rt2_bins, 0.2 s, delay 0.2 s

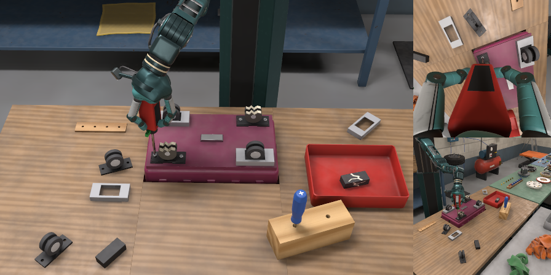R 660 216 193, 3 -2 -100, -97 24 -3, 34, tips 0 -30 150, 25 15 150, -15 9 150. Base. Camera 1322 897 1096, -55 -43 -72, -61 79 -1

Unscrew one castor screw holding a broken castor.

0 127 128 136 128 128 128 202 128 128 128 128 128 127 128 128 128 128 128 128
